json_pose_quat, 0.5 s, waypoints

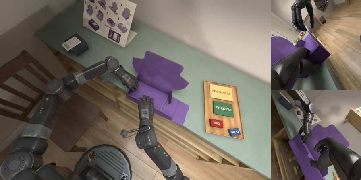R 547 -15 906, 52 11 -85, 66 58 48, 36, tips 15 21 124, 21 73 125, 4 73 125, -12 73 121, -27 74 109. L 623 123 820, 10 -14 -98, 6 99 -13, 3, tips 16 -44 122, 21 -63 125, 4 -61 124, -12 -60 121, -27 -60 109. Base. Camera 319 -62 1602, 37 18 -91, 54 -84 5
{"right": {"position": [0.547, -0.015, 0.906], "rotation": [0.218, 0.427, 0.860, 0.172], "gripper": 0.036, "thumb": [0.015, 0.021, 0.124], "index": [0.021, 0.073, 0.125], "middle": [0.004, 0.073, 0.125], "ring": [-0.012, 0.073, 0.121], "little": [-0.027, 0.074, 0.109]}, "left": {"position": [0.623, 0.123, 0.820], "rotation": [0.053, 0.027, 0.996, -0.069], "gripper": 0.003, "thumb": [0.016, -0.044, 0.122], "index": [0.021, -0.063, 0.125], "middle": [0.004, -0.061, 0.124], "ring": [-0.012, -0.060, 0.121], "little": [-0.027, -0.060, 0.109]}, "base": [0.000, 0.000, 0.000]}

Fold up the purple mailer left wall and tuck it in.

{"right": {"position": [0.574, -0.071, 0.913], "rotation": [0.228, 0.278, 0.931, 0.068], "thumb": [0.015, 0.022, 0.124], "little": [-0.028, 0.075, 0.109]}, "left": {"position": [0.623, 0.122, 0.819], "rotation": [0.052, 0.026, 0.996, -0.069], "gripper": 0.000, "thumb": [0.021, -0.077, 0.103], "index": [0.020, -0.042, 0.116], "middle": [0.005, -0.050, 0.119], "ring": [-0.012, -0.056, 0.120]}}
